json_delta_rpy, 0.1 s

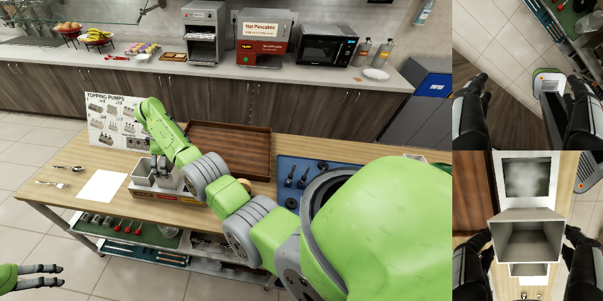R 679 -155 189, 0 0 -100, -73 69 0, 104, tips 18 -60 148, 18 60 148, -18 60 148, -18 -60 148. L 470 318 189, 0 0 -100, 0 -100 0, 126, tips 18 74 147, 18 -74 147, -18 -74 147, -18 74 147. Base. Head -35 45. Camera 102 -46 803, 58 -41 -71, -57 -82 0

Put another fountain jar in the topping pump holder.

{"right": {"position": {"x": -0.4, "y": 0.4, "z": -12.0}, "grip": 0.71}}
